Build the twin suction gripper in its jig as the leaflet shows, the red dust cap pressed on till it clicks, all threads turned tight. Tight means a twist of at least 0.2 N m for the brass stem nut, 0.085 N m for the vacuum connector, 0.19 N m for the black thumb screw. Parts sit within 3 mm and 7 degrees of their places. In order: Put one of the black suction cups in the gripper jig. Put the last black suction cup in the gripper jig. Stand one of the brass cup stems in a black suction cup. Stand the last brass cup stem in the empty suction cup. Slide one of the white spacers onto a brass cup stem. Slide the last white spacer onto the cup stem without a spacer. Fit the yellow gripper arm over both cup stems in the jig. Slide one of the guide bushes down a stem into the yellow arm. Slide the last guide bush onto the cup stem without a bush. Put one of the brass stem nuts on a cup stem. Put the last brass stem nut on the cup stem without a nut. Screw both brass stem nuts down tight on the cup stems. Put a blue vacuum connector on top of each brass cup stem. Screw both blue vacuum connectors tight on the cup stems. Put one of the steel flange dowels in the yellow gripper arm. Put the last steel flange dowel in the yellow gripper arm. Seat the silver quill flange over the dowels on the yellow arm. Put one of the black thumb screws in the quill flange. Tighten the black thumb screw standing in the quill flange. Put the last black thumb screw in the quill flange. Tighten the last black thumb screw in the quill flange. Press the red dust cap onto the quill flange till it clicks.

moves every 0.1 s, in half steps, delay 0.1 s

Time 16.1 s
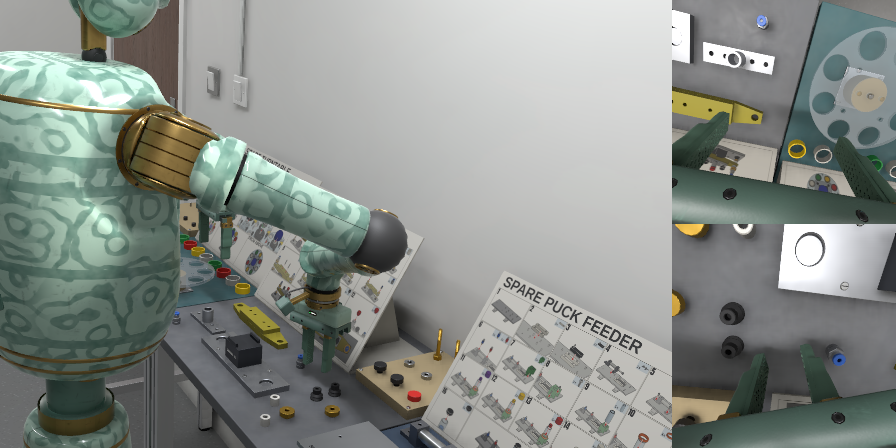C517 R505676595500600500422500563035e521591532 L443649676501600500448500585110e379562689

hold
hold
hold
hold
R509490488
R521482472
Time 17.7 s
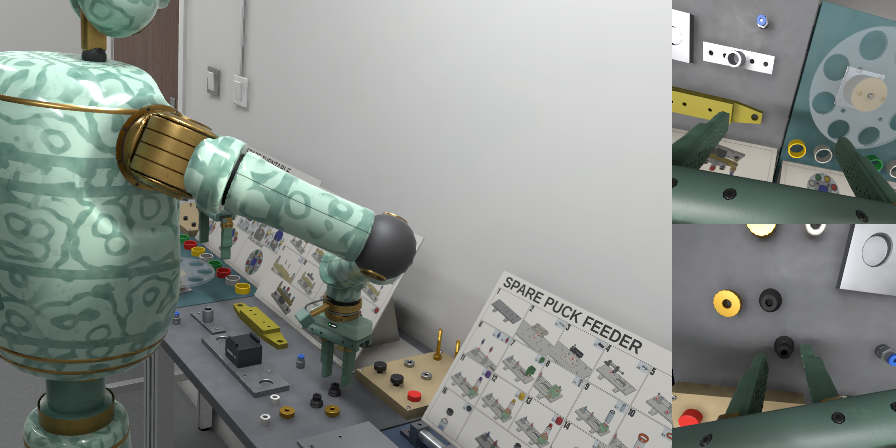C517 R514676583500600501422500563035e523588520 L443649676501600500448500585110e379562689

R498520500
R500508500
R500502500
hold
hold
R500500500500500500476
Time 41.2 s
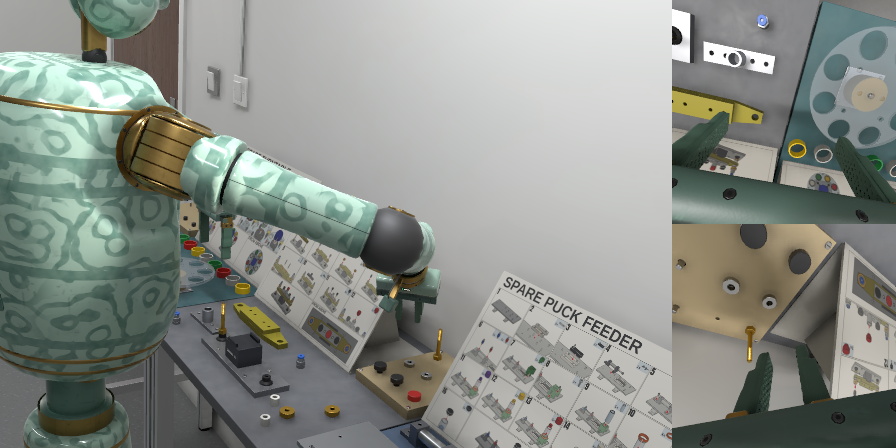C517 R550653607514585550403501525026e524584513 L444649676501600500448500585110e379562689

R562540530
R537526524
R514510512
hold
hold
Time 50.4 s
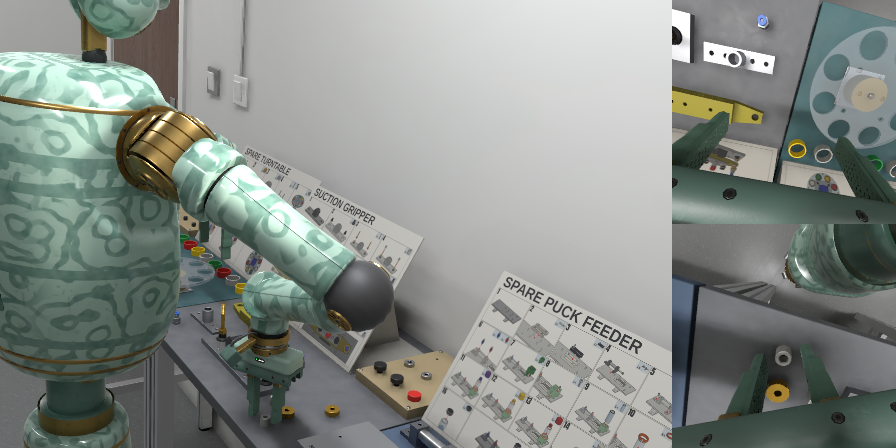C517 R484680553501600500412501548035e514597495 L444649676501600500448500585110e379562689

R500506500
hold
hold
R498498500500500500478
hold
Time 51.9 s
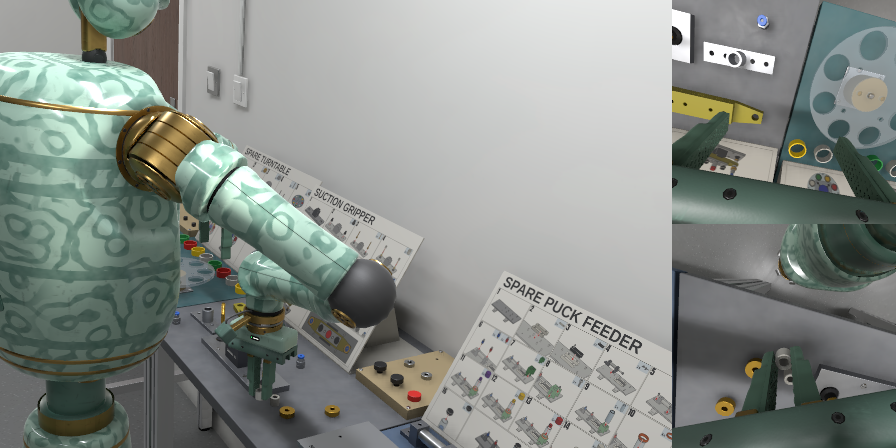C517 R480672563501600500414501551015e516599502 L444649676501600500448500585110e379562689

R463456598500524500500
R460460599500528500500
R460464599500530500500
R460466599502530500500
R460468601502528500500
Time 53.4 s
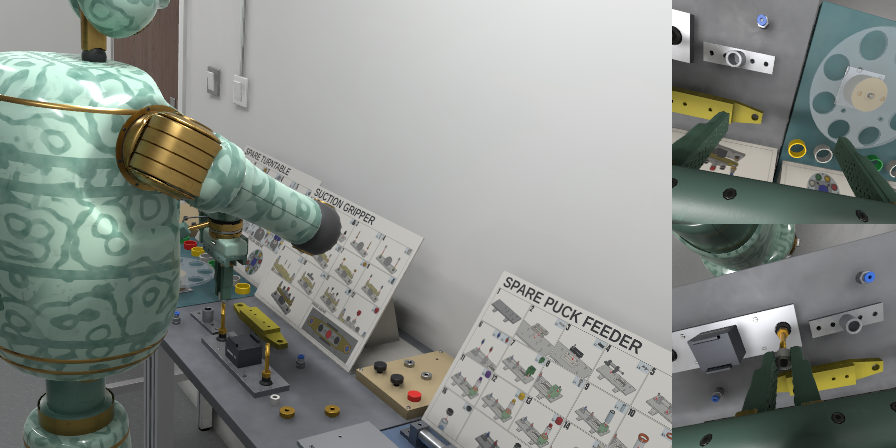C517 R456657628500600500449500586015e498599570 L444649676501600500448500585110e379562689

hold
R502504499
R502508499
R502510499
R500510498
R500510500
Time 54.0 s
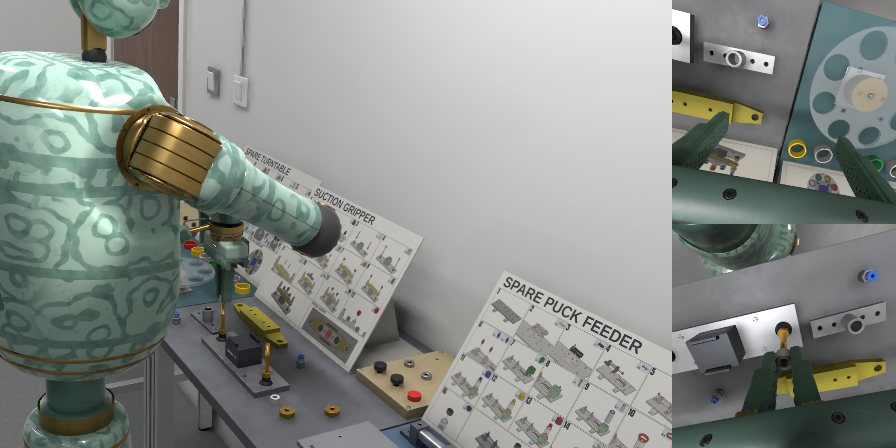C517 R456658627500600500448500586015e498600569 L444649676501600500448500585110e379562689

R500510500
hold
hold
hold
R498514500
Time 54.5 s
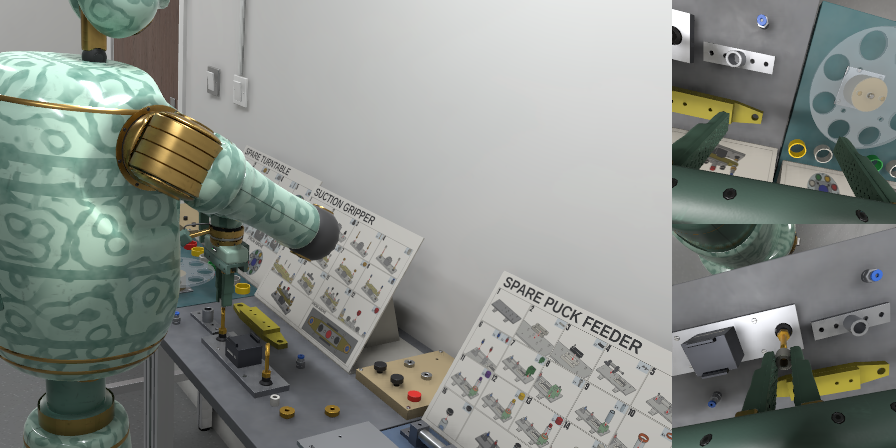C517 R456660627500600500448500586015e497601569 L444649676501600500448500585110e379562689

R498530500
R499538498
R500536500
R500534500
R500532500
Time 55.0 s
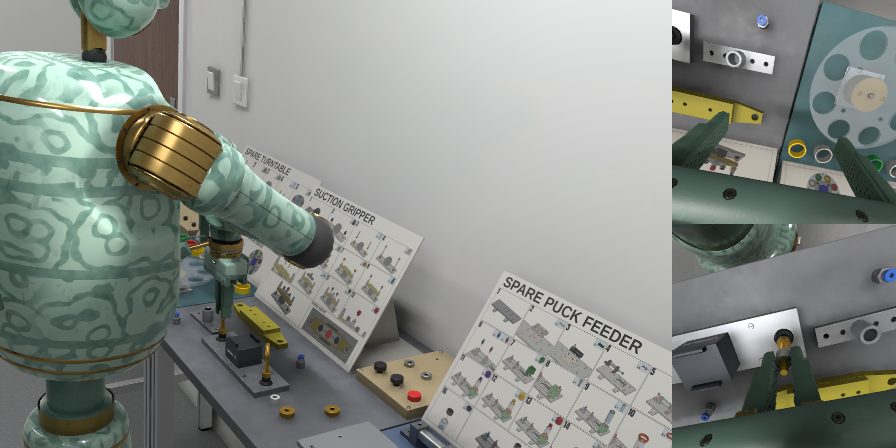C517 R456668627500600500448500586015e495605568 L444649676501600500448500585110e379562689

R500524498
R500512500
hold
R499500498500500500513
hold
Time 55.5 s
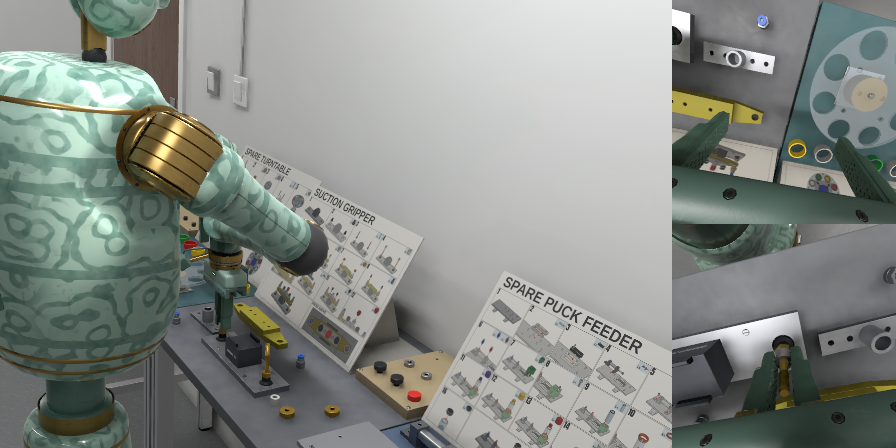C517 R456673627500600500448500586018e493607567 L444649676501600500448500585110e379562689

hold
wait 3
R500496500
R500482500
R500466500
R500458500
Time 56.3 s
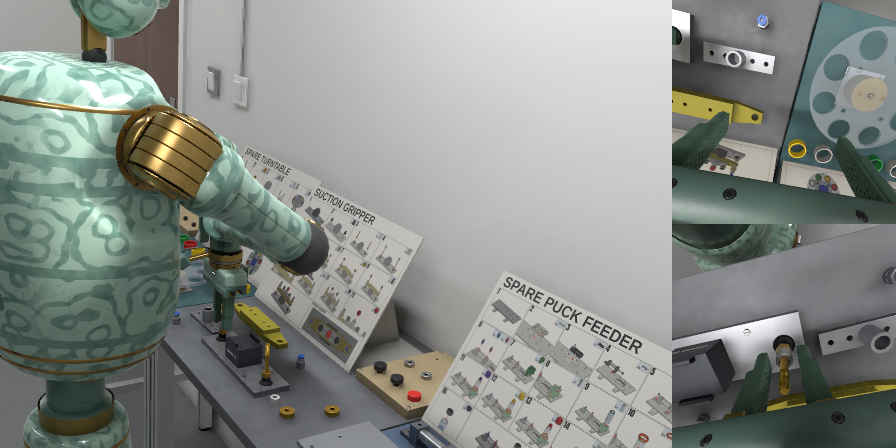C517 R456672627500600500448500586028e494606567 L444649676501600500448500585110e379562689

R500456498
R504446493
R509436482498498500507 L503498497500504500500
R523428458498490500500 L519496480500522500500
R538428433500480500500 L540496463502546500460
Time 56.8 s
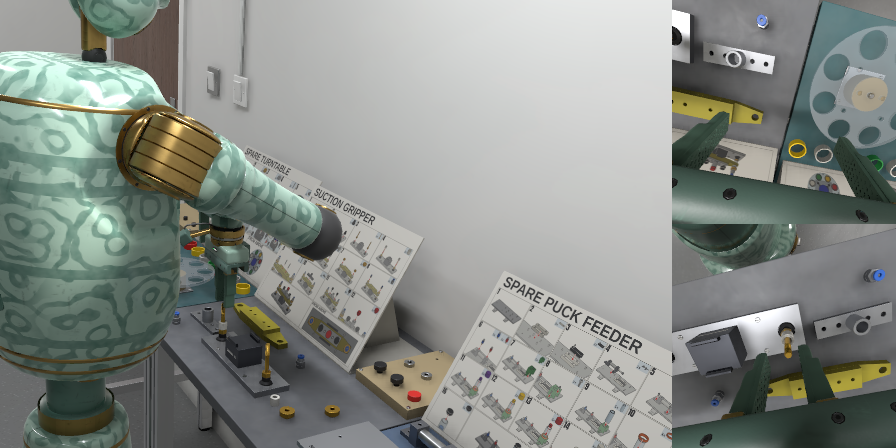C517 R457658626500600500448500585035e499599568 L444649676501600500449501586110e379562689

R549444411500468500500e567472430 L559516447501574502460
R555466398498460500500e562486412 L569540439500596502468
R556488394498454500500e552498400 L569554441500606500500
R556504394498450500500e543506387 L564562444500610498500
R555524396496450499500e529516379 L561568445500608498500
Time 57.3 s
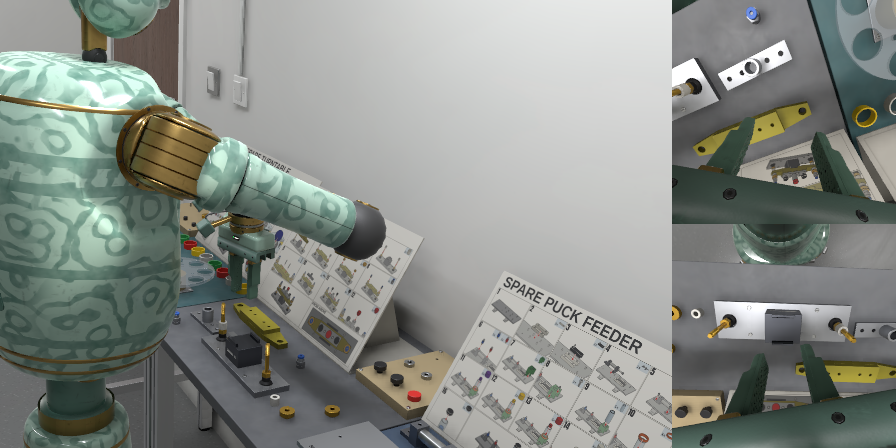C517 R470645603501600502425499566035e516593548 L459656663500600500518500598061e397570684

R555538398496450499500 L558574449500602498500
R551558406498452500500 L543572459500580500500
R544574418498456500500 L527560474500556498500
R533588434498466500500 L513536489500528498500
R524594453500476500500 L502512499500508498500
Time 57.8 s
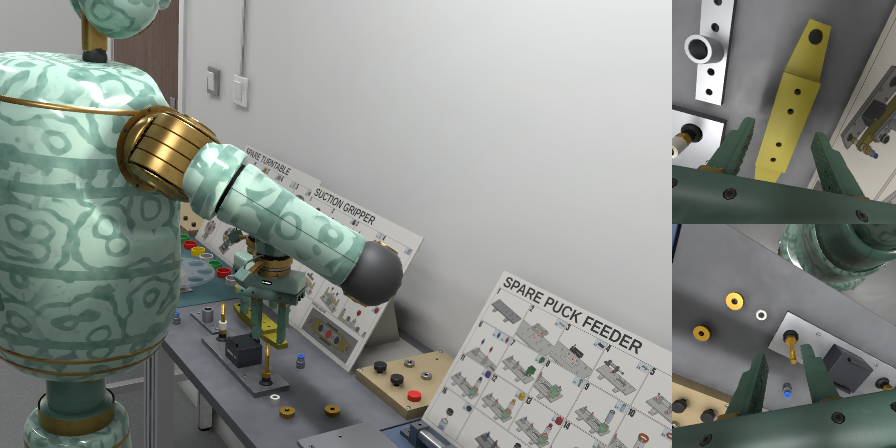C517 R483658577501600500404501527035e519598515 L472674651500600500584500554061e412586673

R514584470500488498500
R506566485500496498500
R501538496
hold
L500500500
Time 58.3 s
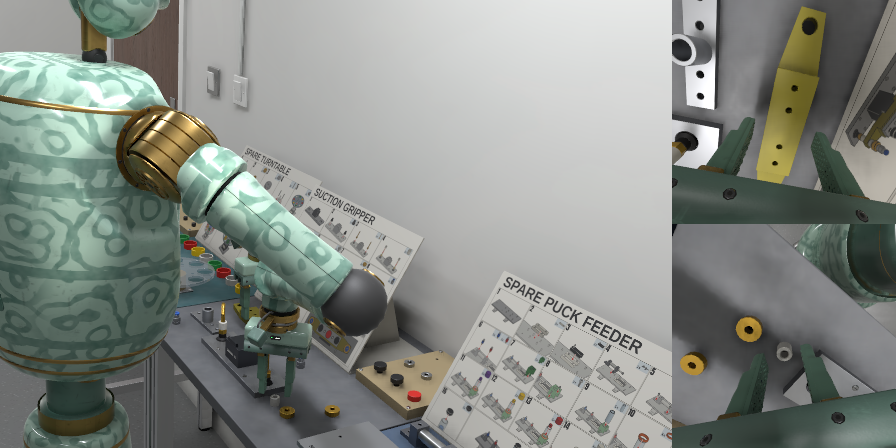C517 R487677570501600500401501515035e513604506 L472676651501600501586499551061e412587672

hold
R500502500 L498502500
R500514502 L498512500
R498524501 L498522501500502500500
R498520500 L500520500
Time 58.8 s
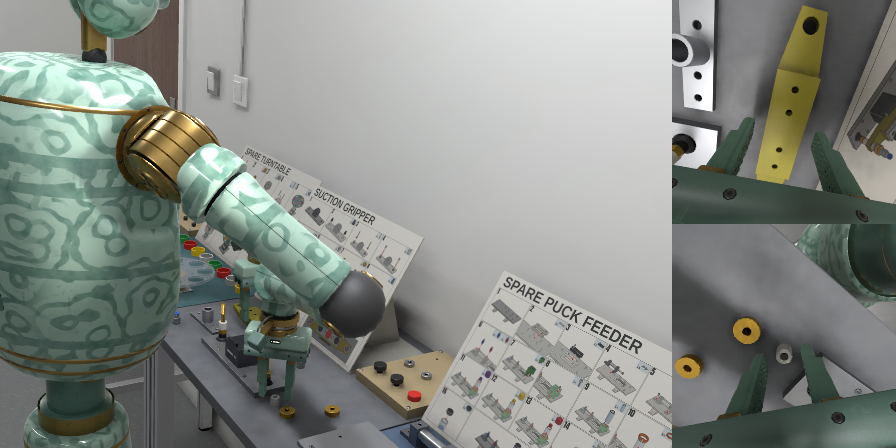C517 R487680570501600500401501515035e513605506 L472678651501600500586499551061e412587672

R498510500500500500477 L500510500
hold
hold
hold
L500498500500500500471
R500498500500500500495
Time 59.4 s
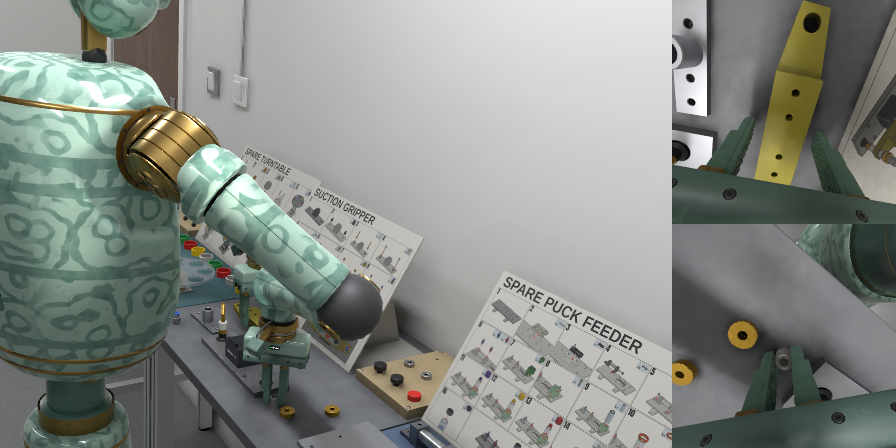C517 R487682570501600500401501515016e512606507 L472680651501600501586499551061e412589671

hold
R500500500
R500500500
R500494500
R500486500500502500500
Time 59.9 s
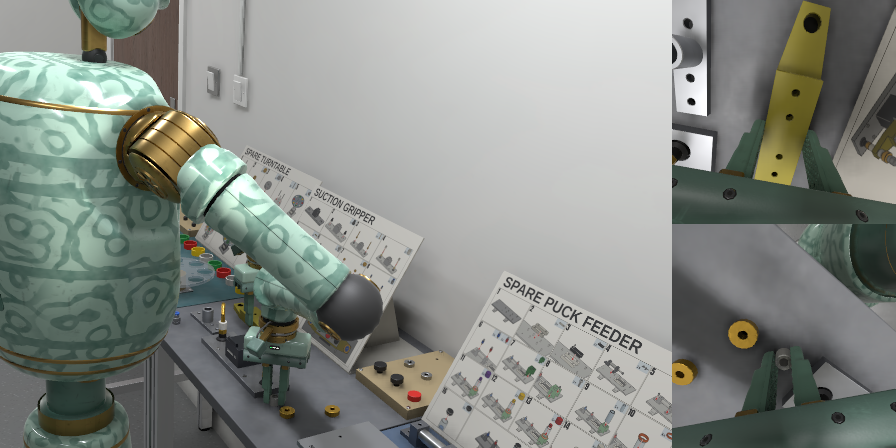C517 R487682570501600500401501515015e512606507 L472680651501600501586499551040e412589671

R500468500500516500500 L498494500
R497446503500534500500 L498486500
R495424511500556500500 L500476500
R491410520500574500500 L500468500e499474510
R486414538500580502500 L500462500
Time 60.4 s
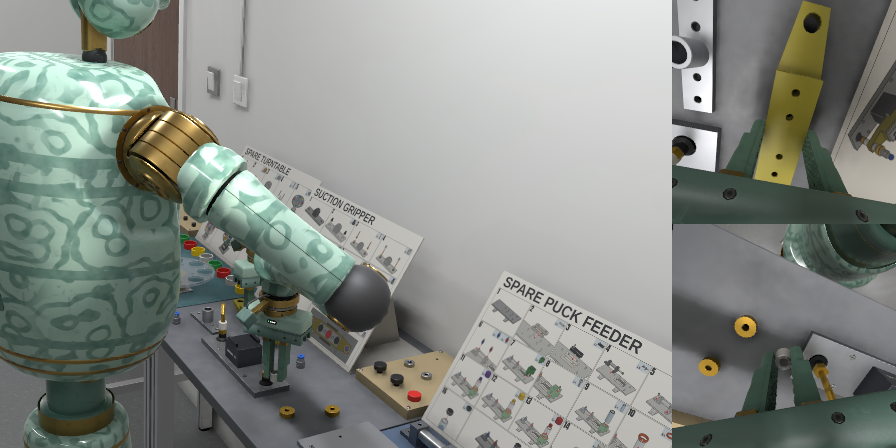C517 R486665573501600501415501552015e516602508 L472676651501600501586499551040e412586672

R480430553500578502500 L500464500
R480464555498560500500 L500478500
R482496545498538500500
R490506524500520500500
hold
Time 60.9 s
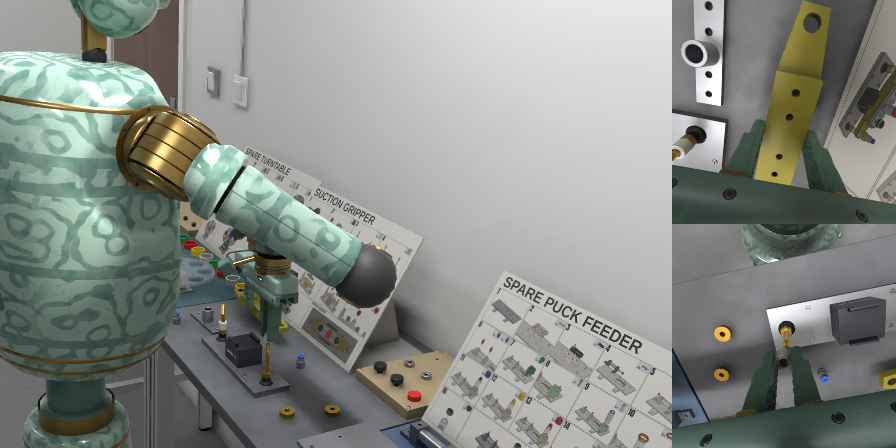C517 R482657584501600499448501585015e517601523 L472671651501600500586499551040e412583674

R498498500502500500500
hold
R500500500
R500504498
R500506498
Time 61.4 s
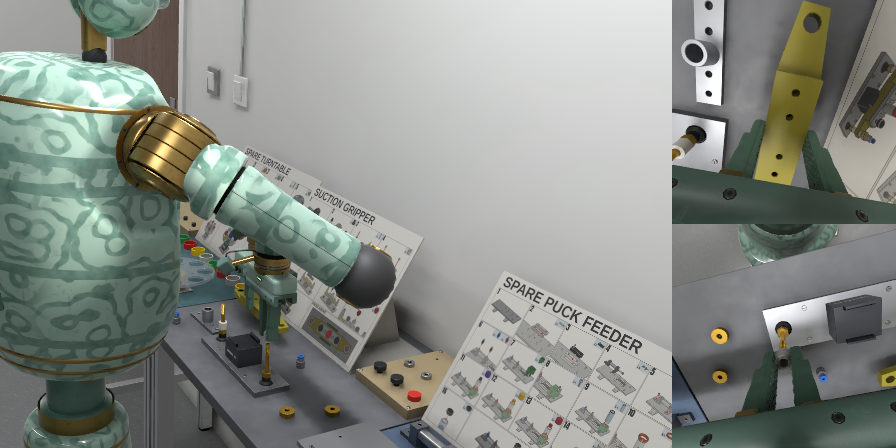C517 R482657585501600500448500585015e517601522 L472671651501600500586499551040e412583674

R500508498
R500508500
R500510500
R498510500
R498506500
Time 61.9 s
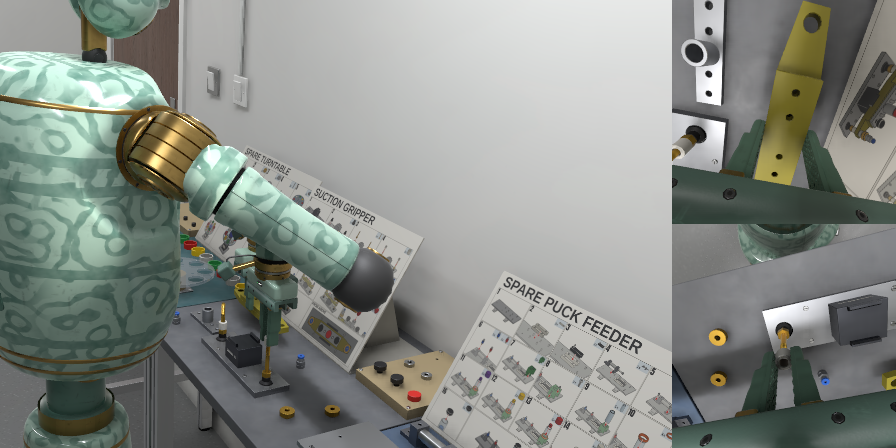C517 R482660584501600500448500585015e516602522 L472671651501600500586499551040e412583674

hold
hold
R500516498
R500530498
R500536500
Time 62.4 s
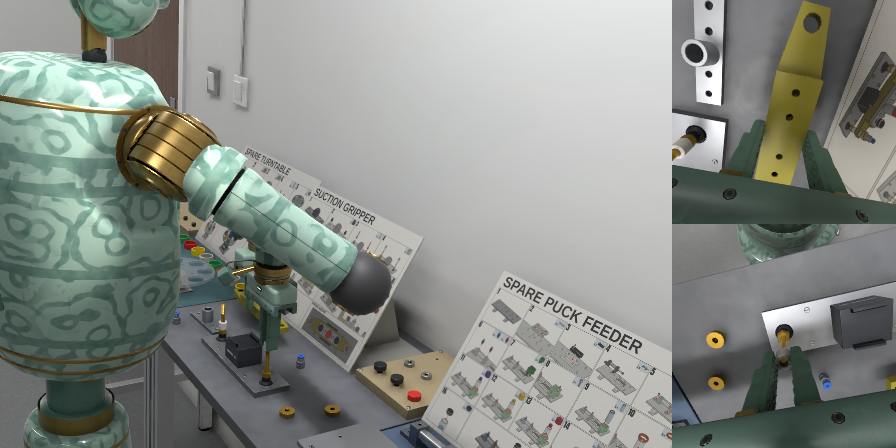C517 R482663584501600500448501585015e516603521 L472671651501600500586499551040e412583674

R498536500
R498534500
R500532500
R500522500
R500512500
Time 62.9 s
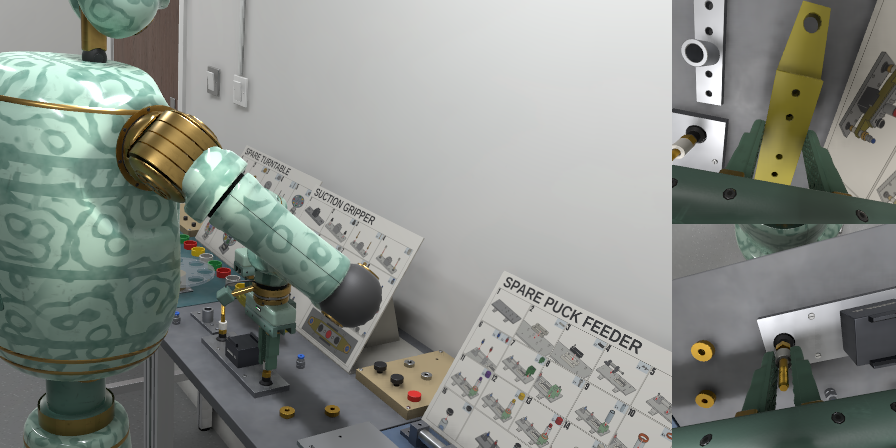C517 R483672584501600500448501585015e513608520 L472671651501600501586499551040e412583674

hold
R498500500500500500513
R500500500
hold
hold
hold
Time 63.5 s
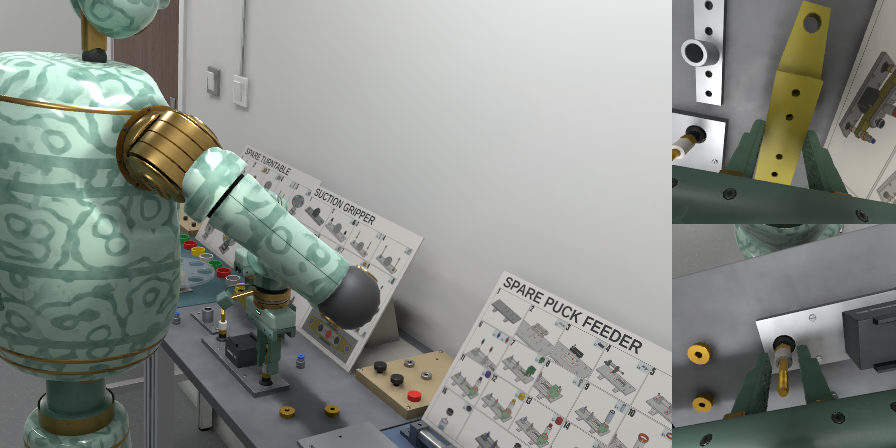C517 R482673584501600500448501585028e512608520 L472671651501600501586499551040e412583674

hold
R498496500
R498482500
R500466500
R500458500
R504460499
R529472501
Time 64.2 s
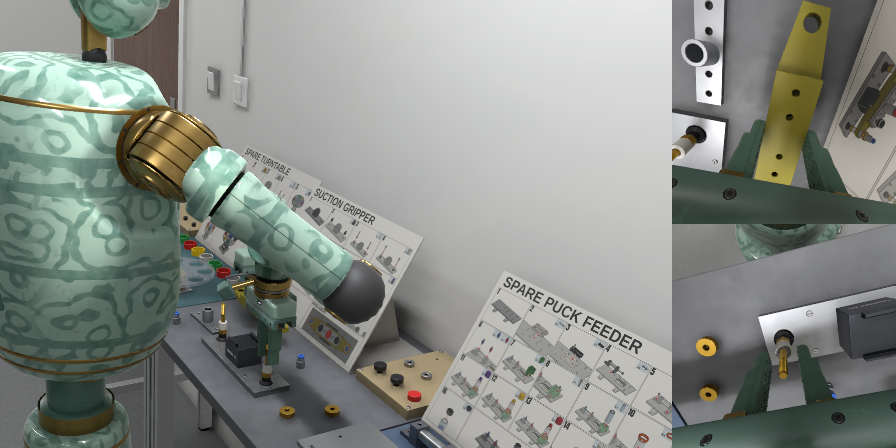C517 R482667584501600500448500585028e514606521 L472671651501600500586499551040e412583674

R557486504500502500509 L499494496
R587496508 L499476481
R607502509 L497456462
R613506510 L494450434
R615510511 L492452409
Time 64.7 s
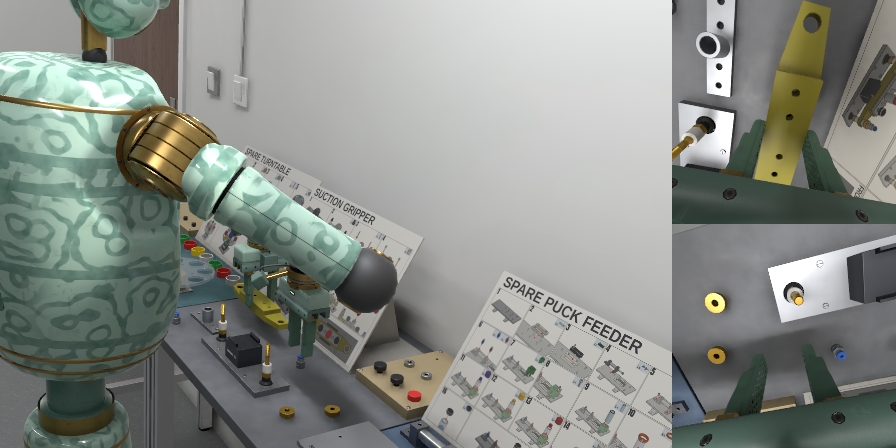C517 R500663586501600500449500586037e518600517 L472666647501600501586499551040e412580674

R616512513 L491458397500498500500
R616512513 L491464390
R616514515 L491472390
R615518517 L492478395498500500500
R612520520 L491490413
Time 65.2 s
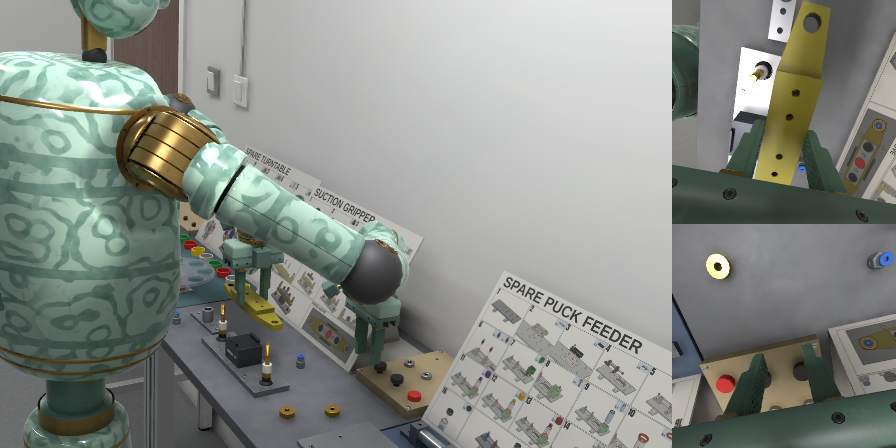C517 R531667589500600500449500586037e519598520 L470656620501600501586499552040e422574668

R604520522 L493500436
R583522521 L496502466
R561520520 L497500489
R532512512
hold
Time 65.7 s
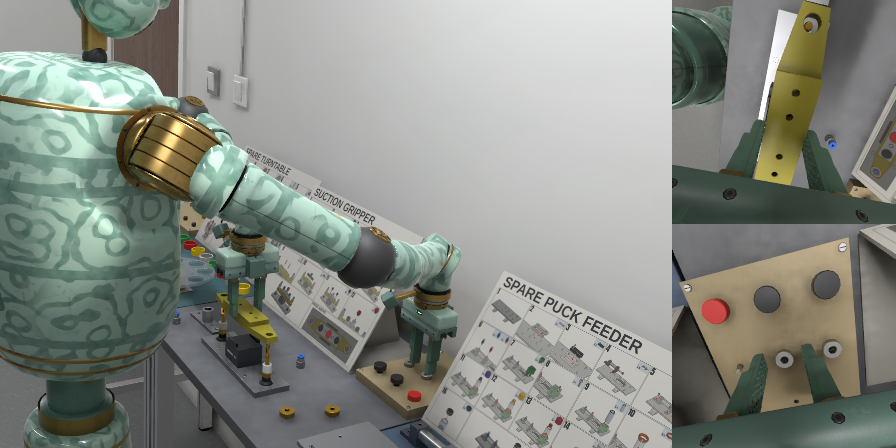C517 R556673594499600500449500586037e517598537 L469655606501600500586499552040e429574661

hold
L500498498
hold
hold
hold
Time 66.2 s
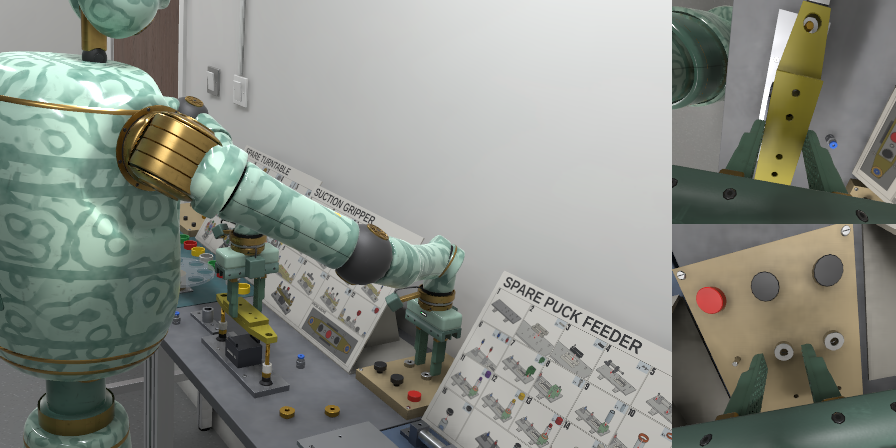C517 R557673594500600500449500586037e517598538 L469655606501600500586499552040e429574661

R498500501
hold
hold
hold
R500512498 L500500500
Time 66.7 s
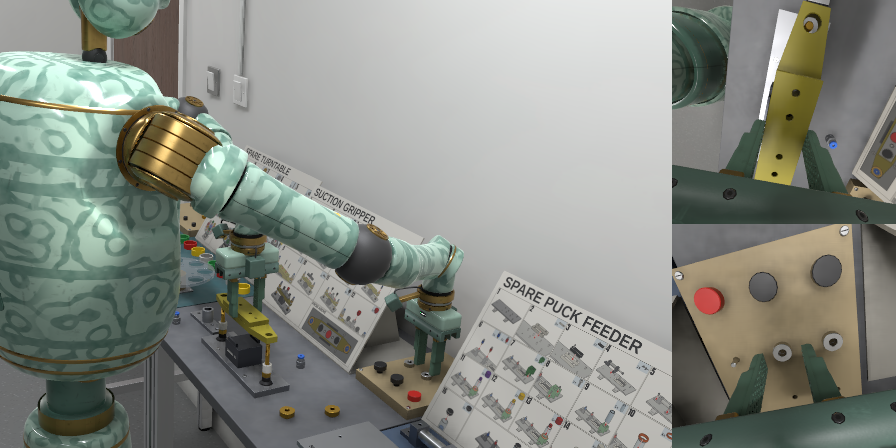C517 R557673594500600500449500586037e517598538 L469655606501600500586499552040e429574661

R500522498 L500502500
R500520500 L500506500
R500508500500498500478 L500508500502502500500
R498502500 L498508500
L498508500500500500500
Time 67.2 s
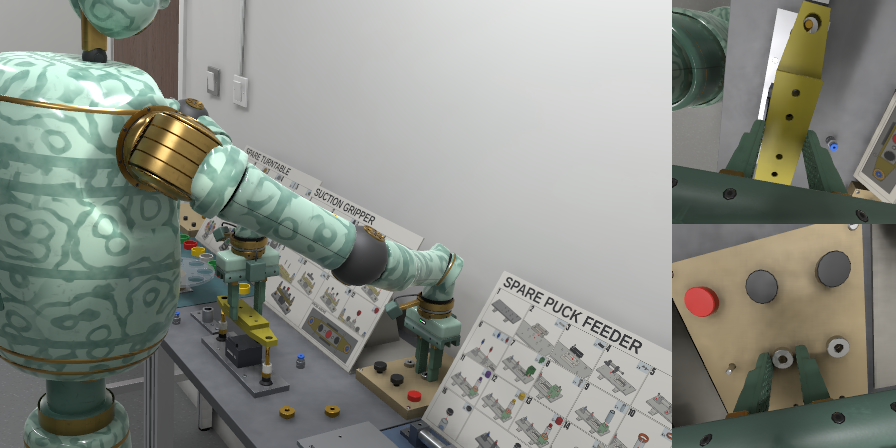C517 R557677594500600500448500585021e515599540 L469657606501600500586499551040e429575660

hold
hold
R498492500500500500492
R498486500
R498482500
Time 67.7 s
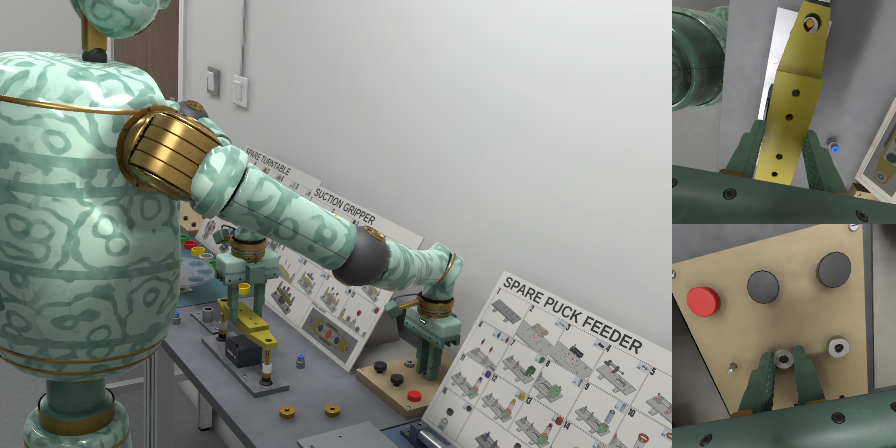C517 R557676594500600500448500585020e516599540 L469658606501600500586499551040e429576660

R498480500
R489472495
R483466487
R476464481
R475466483
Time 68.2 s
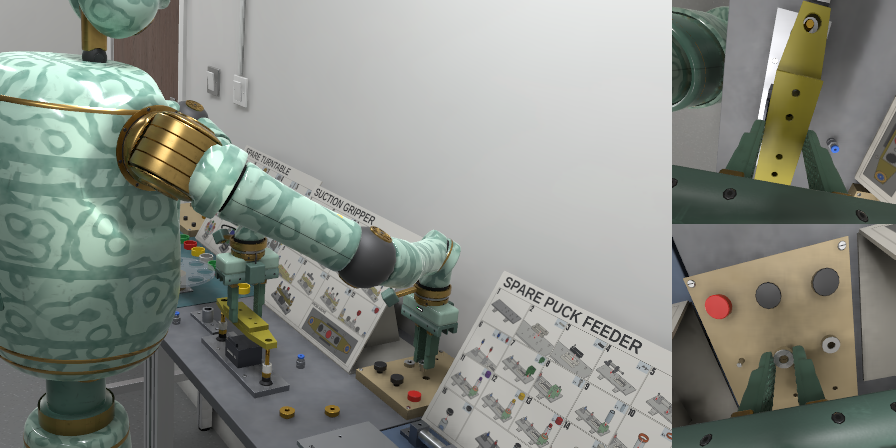C517 R555669593501600500448500585020e518598534 L469658606501600500586499551040e429576660

R486478490
R495492497 L500500500
L500500500
hold
hold
hold
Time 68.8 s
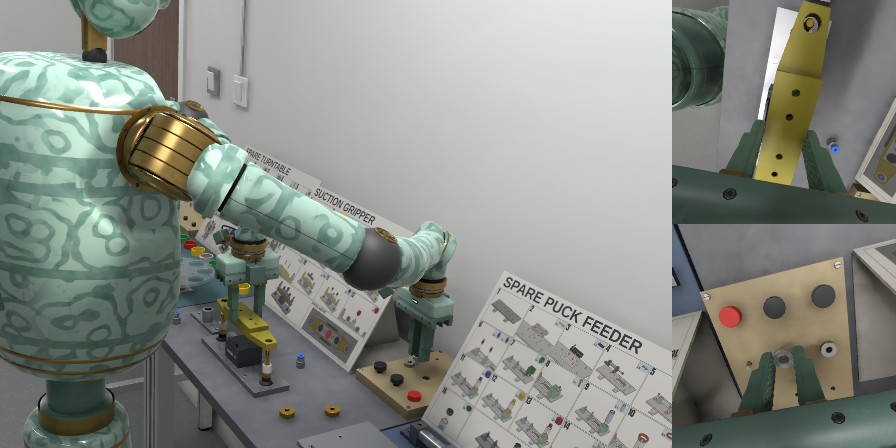C517 R552666591500600500448500585020e519596529 L469658606501600500586499551040e429576660

L498514500
L498528500
L498536500
L498532500
L500522500
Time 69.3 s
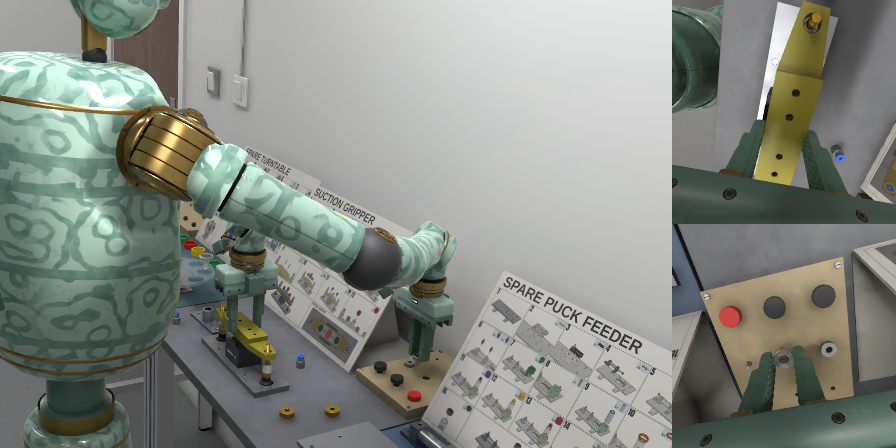C517 R552666591500600500448500585020e519596529 L468665606501600500586499551040e429580659

L500510500
hold
L500500500500500500512
hold
hold
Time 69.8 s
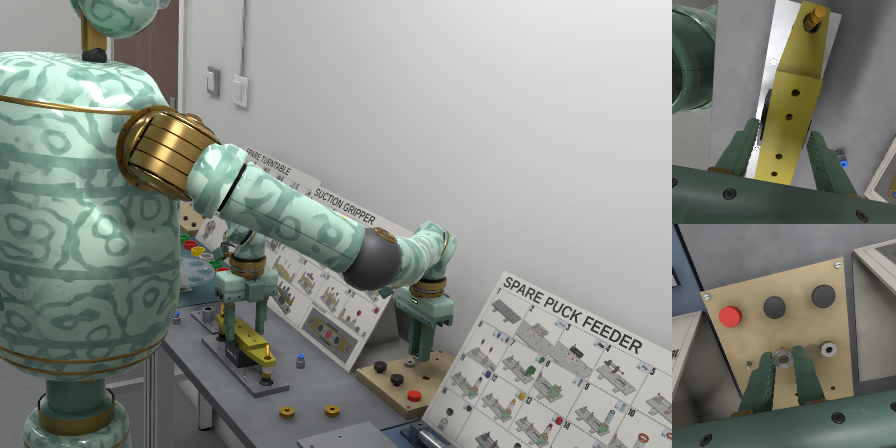C517 R552666591500600500448500585020e519596529 L469667606501600500586499551052e428582659

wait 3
L498496500
L498486500
R494496500 L497474503
R471486501 L489464518
R442478502 L478458538500496500500
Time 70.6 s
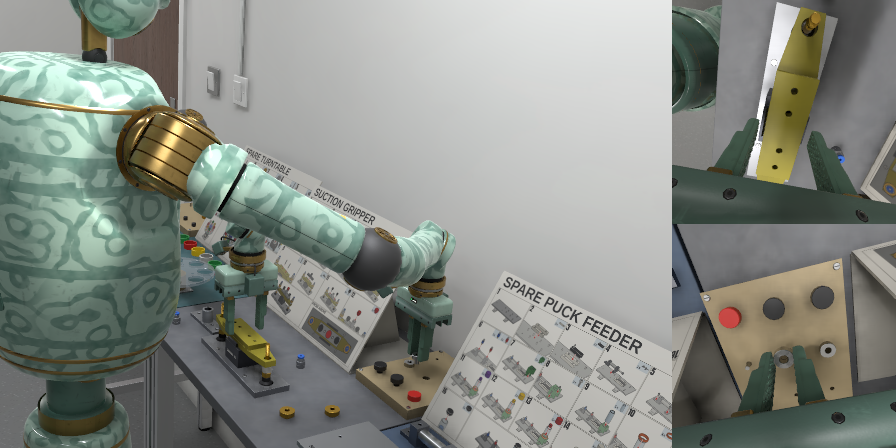C517 R551665591500600500448500585020e519596529 L468663607501600500586499551052e428580660

R415472511 L461458562500482500500
R395472523 L450464584500464500500
R386476533 L445470595500448500500
R385476539 L444474599500438502500
R384478541 L441478601500430502500
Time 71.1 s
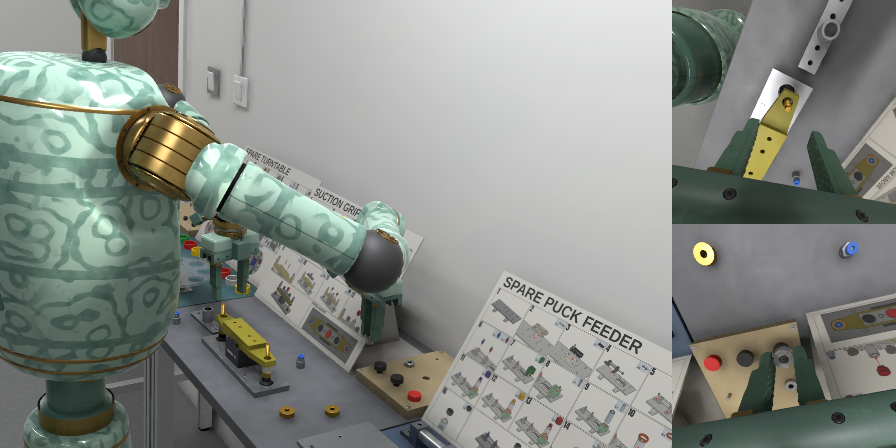C517 R526659597501600500448500585020e520596525 L457653627502600500567499574052e414570675

R384480543 L439482600500426502500
R385482545 L441484601500428502500
R390482544 L442486599500434500500
R389484546 L442488599502446500500
R387486546 L447492594501460502500
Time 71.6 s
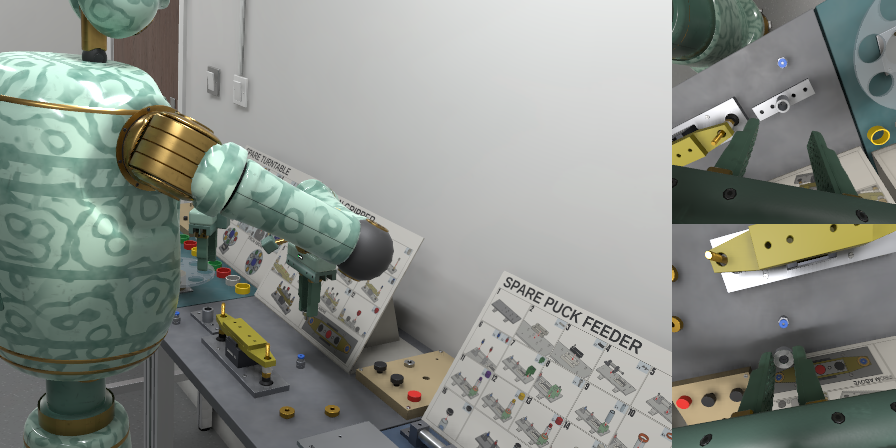C517 R496654609501600500448500586020e517597539 L442649654502600500509500600052e387564687

R387488548 L456500577500478502500
R391492547e455508579 L467504558
R393496547e447510577 L482504530502500500500
R398502544e442508572
R418512537e446510557 L500500500
